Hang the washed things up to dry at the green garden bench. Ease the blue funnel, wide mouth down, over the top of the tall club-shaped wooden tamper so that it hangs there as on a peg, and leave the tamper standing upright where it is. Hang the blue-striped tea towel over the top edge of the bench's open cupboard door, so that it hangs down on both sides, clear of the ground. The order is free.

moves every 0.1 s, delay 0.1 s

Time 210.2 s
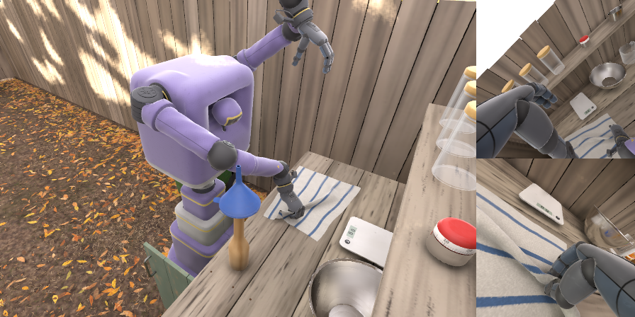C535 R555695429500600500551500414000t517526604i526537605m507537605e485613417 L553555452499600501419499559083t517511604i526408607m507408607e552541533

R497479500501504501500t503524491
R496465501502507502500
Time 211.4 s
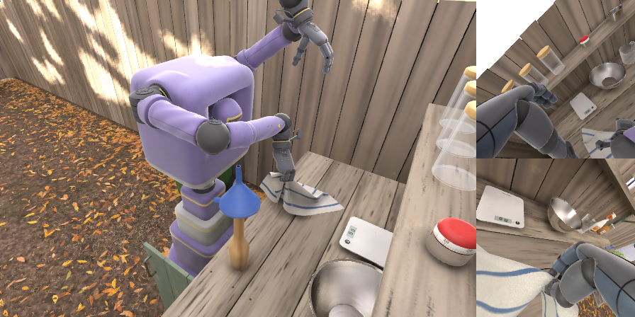C535 R539647432495599514514515402000t517527605i526538605m507538605e479587403 L553555451499600501419499559083t517511604i526408607m507408607e552541533

R465462508504512502500e486457494
R461465509504512502500e482460493
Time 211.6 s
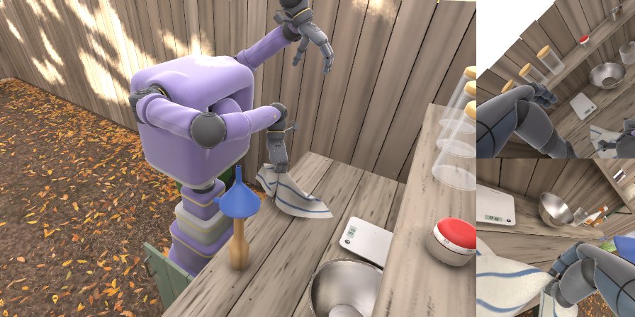C535 R532638433495598518506518402000t517527605i526538605m507538605e477579401 L553555451499600501419499559083t517511604i526408607m507408607e552541533

R458470509504511502500e480463494
R460477509504510501500e480468495
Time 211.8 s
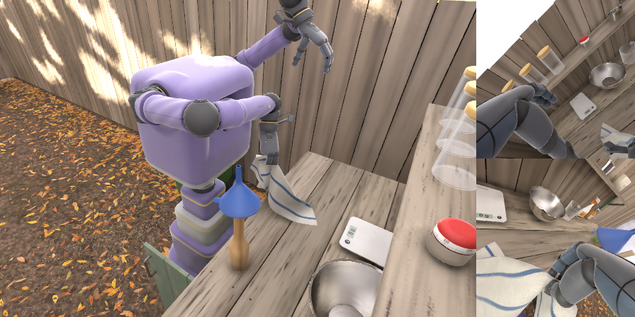C535 R524631436496598521497521402000t517527605i526538605m507538605e473570400 L553555452499600501419499559083t517511604i526408607m507408607e552541533

R463484509504509501500e482480494
R472491507503507501500
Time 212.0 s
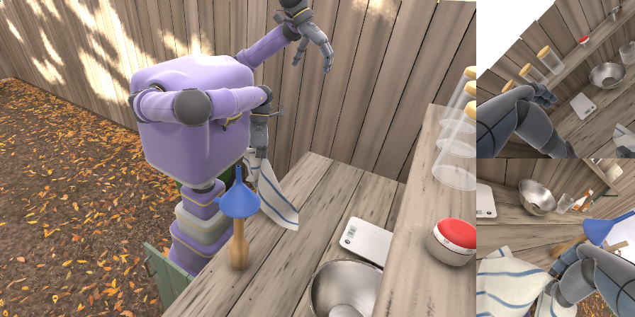C535 R516625438497597524490523403000t517527605i526538605m507538605e468563398 L553555451499600501419499559083t517511604i526408607m507408607e552541533

R482495505
R491497503
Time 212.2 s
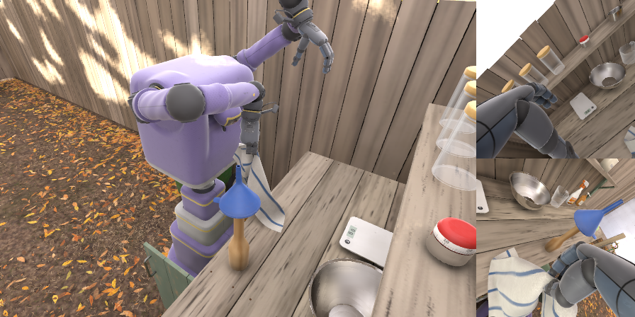C535 R509623439498596526485526405000t517527605i526538605m507538605e465560397 L553555451499600501419499559083t517511604i526408607m507408607e552541533

R497498502500501500500
hold
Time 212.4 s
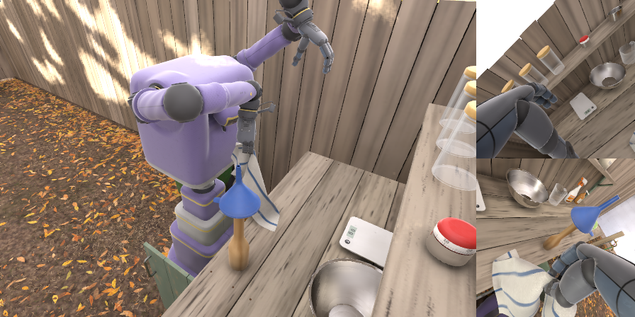C535 R507623440498596527484526405000t517527605i526538605m507538605e464560397 L553555451499600501419499559083t517511604i526408607m507408607e552541533

hold
hold
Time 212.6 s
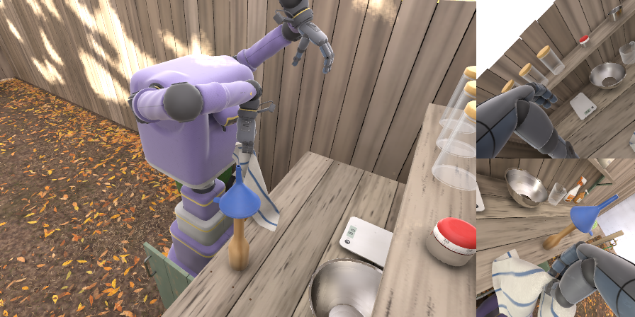C535 R507623440499596527483526405000t517527605i526538605m507538605e464560397 L553555451499600501419499559083t517511604i526408607m507408607e552541533

hold
R499499500
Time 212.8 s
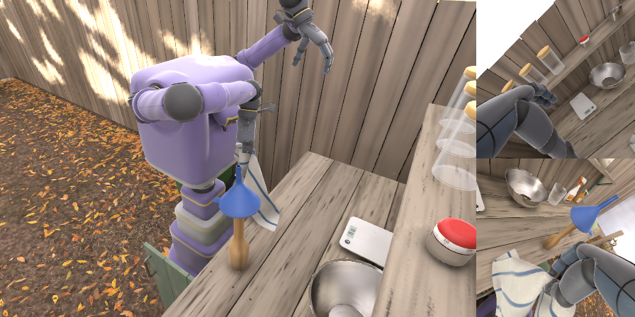C535 R507623440498596527483526405000t517527605i526538605m507538605e464560397 L553555451499600501419499559083t517511604i526408607m507408607e552541533

R499500500
hold
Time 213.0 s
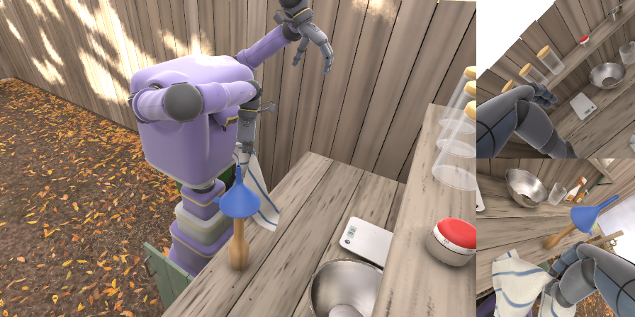C535 R507623440498596527483526405000t517527605i526538605m507538605e464560397 L553555451499600501419499559083t517511604i526408607m507408607e552541533

hold
hold
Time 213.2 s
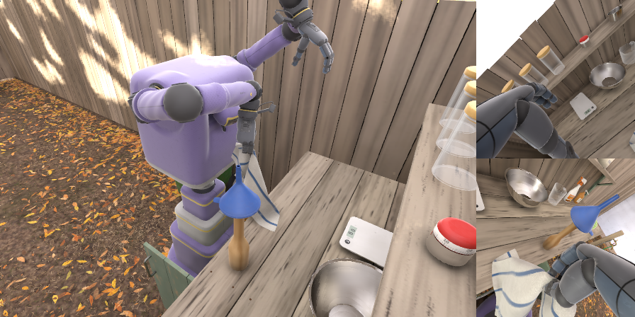C535 R507623440498596527483526405000t517527605i526538605m507538605e464560396 L553555451499600501419499559083t517511604i526408607m507408607e552541533

hold
hold
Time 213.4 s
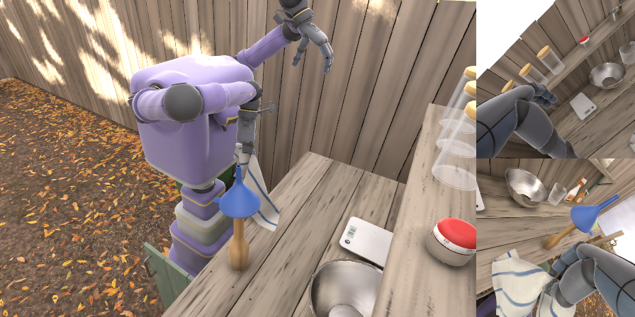C535 R507623440498596527483526405000t517527605i526538605m507538605e464560396 L553555451499600501419499559083t517511604i526408607m507408607e552541533

hold
hold
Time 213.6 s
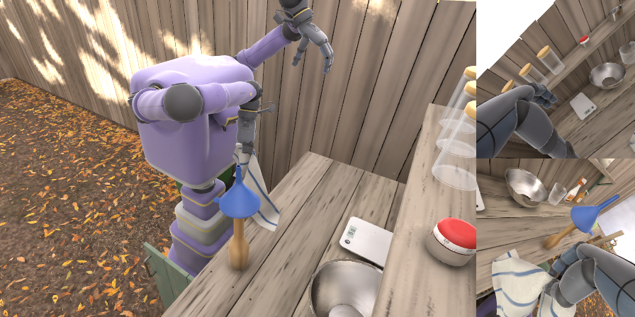C535 R507623440498596527483526405000t517527605i526538605m507538605e464560396 L553555451499600501419499559083t517511604i526408607m507408607e552541533

hold
hold
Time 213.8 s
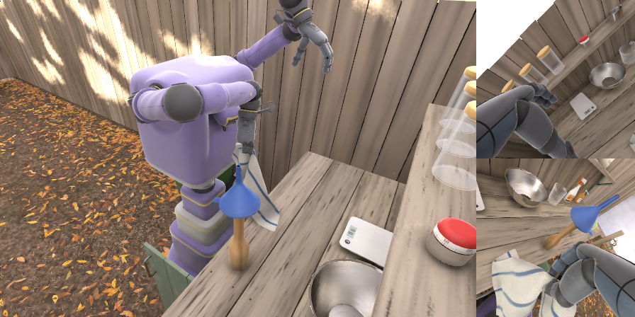C535 R507623440498596527483526405000t517527605i526538605m507538605e464560396 L553555451499600501419499559083t517511604i526408607m507408607e552541533

hold
hold
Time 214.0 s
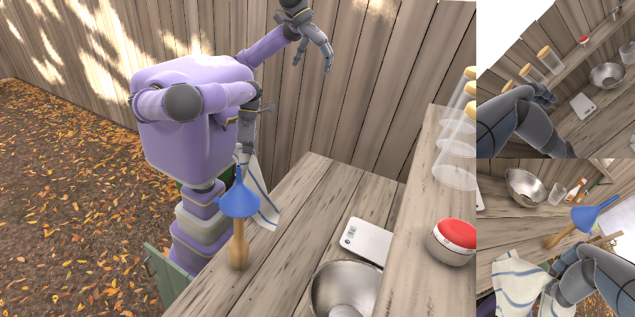C535 R507623440498596527483526405000t517527605i526538605m507538605e464560396 L553555451499600501419499559083t517511604i526408607m507408607e552541533

hold
hold
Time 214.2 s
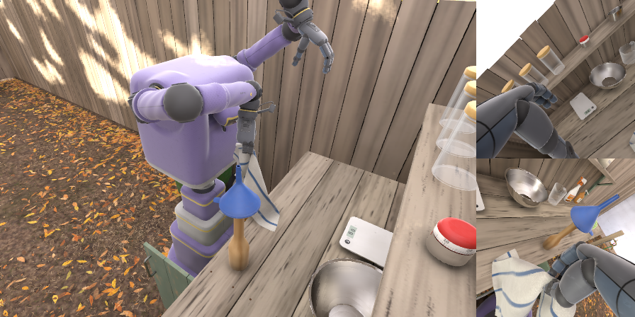C535 R507623440498596527483526405000t517527605i526538605m507538605e464560396 L553555451499600501419499559083t517511604i526408607m507408607e552541533

hold
hold
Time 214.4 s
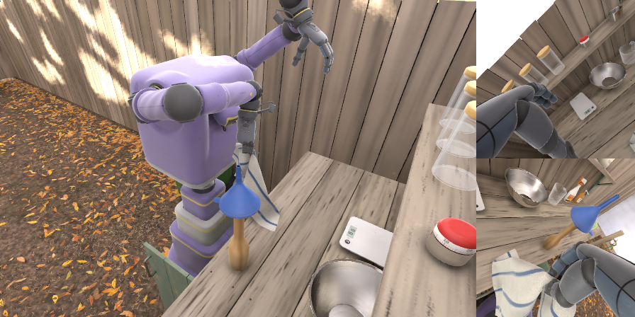C535 R507623440498596527483526405000t517527605i526538605m507538605e464560396 L553555451499600501419499559083t517511604i526408607m507408607e552541533

hold
hold
hold
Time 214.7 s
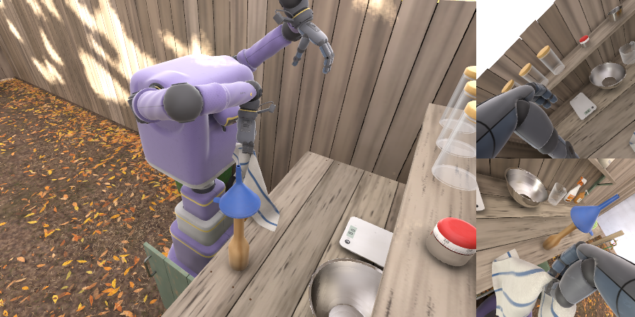C535 R507623440498596527483526405000t517527605i526538605m507538605e464560396 L553555451499600501419499559083t517511604i526408607m507408607e552541533

hold
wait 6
R489501500503502500500
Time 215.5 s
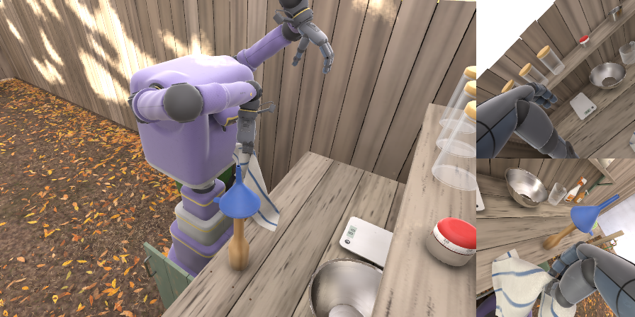C535 R507623440498596527483526405000t517527605i526538605m507538605e464560396 L553555451499600501419499559083t517511604i526408607m507408607e552541533

R480506498507504500500
R473519496510506500500
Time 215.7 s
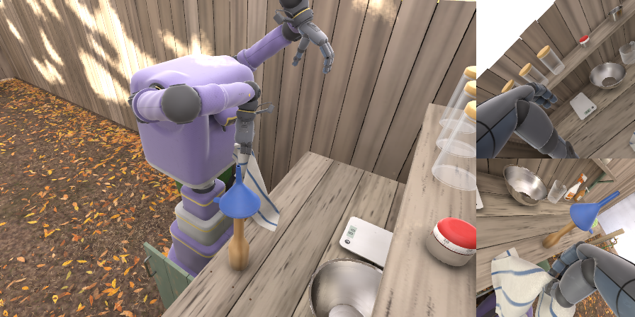C535 R505624440499596529481529406000t517527605i526538605m507538605e463560395 L553555452499600501419499559083t517511604i526408607m507408607e552541533

R470532495511507501500
R470542495510507501500
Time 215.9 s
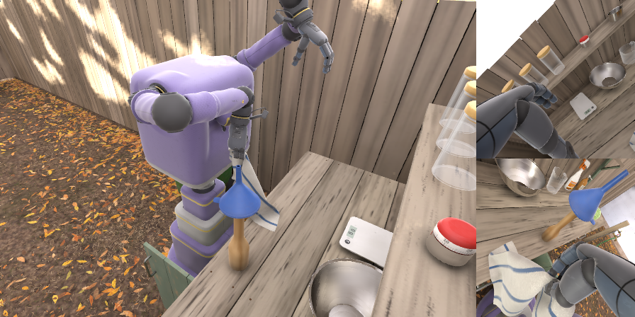C535 R499629439500593537477536410000t517527605i526538605m507538605e458564391 L553555451499600501419499559083t517511604i526408607m507408607e552541533

R473547495509507500500
R476548494509506499500
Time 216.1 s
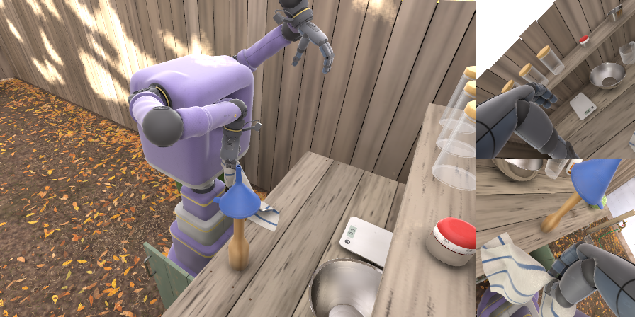C535 R493639437502590543472542414000t517527605i526538605m507538605e453570386 L553555451499600501419499559083t517511604i526408607m507408607e552541533

R477548493508505499500e475531487
R478549493507505499500
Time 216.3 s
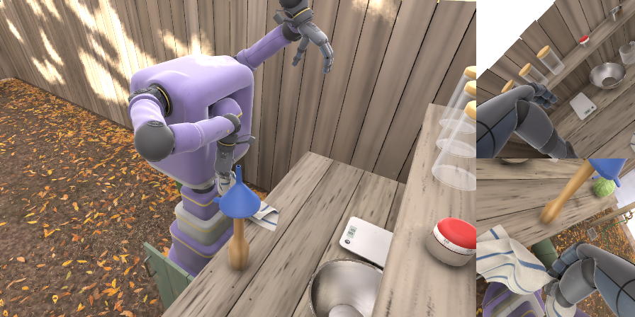C535 R488649436505587549469548418000t517527605i526538605m507538605e448578382 L553555451499600501419499559083t517511604i526408607m507408607e552541533

R478549493507505499500
R478548491507504499500
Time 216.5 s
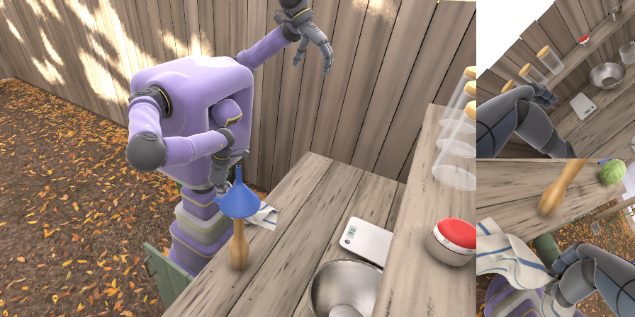C535 R484660434507584553466552422000t517527605i526538605m507538605e442585380 L553555451499600501419499559083t517511604i526408607m507408607e552542533

R477547490506504499500
R476546489506505499500e464530498
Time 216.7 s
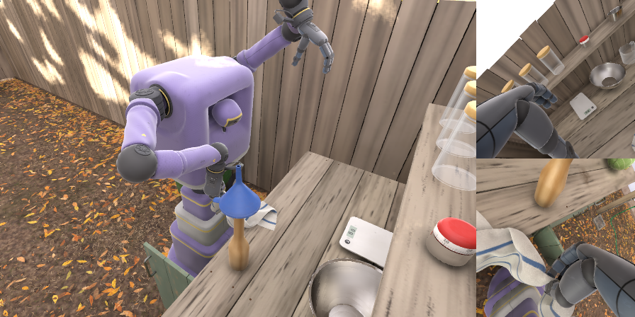C535 R479671432509581557464557426000t517527605i526538605m507538605e436592378 L553555451499600501419499559083t517511604i526408607m507408607e552541533

R475546487507505498500
R474545485507505498500
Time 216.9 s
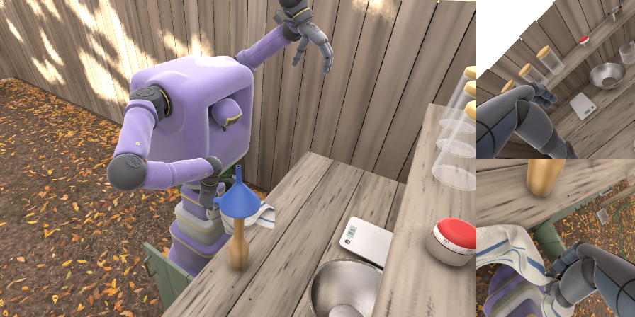C535 R474681430512578561462560430000t517527605i526538605m507538605e428598378 L553555451499600501419499559083t517511604i526408607m507408607e552541533

R473543484506505498500e464519504
R470540481506505498500e465514505
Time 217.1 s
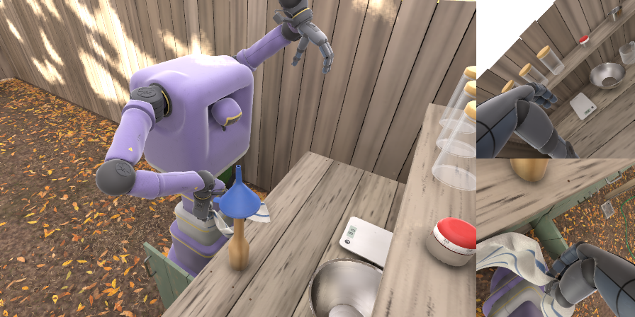C535 R468691426515575564461564434000t517527605i526538605m507538605e420602379 L553555451499600501419499559083t517511604i526408607m507408607e552541533

R467537479506505498500e469508505
R465533476507505498500
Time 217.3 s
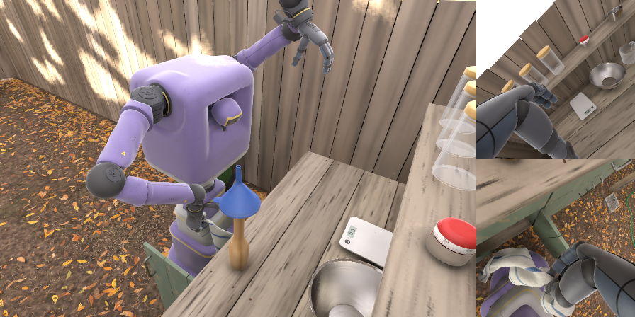C535 R462700422519572567459568439000t517527605i526538605m507538605e413606380 L553555451499600501419499559083t517511604i526408607m507408607e552541533

R463528474507505498500
R461522471506505498500
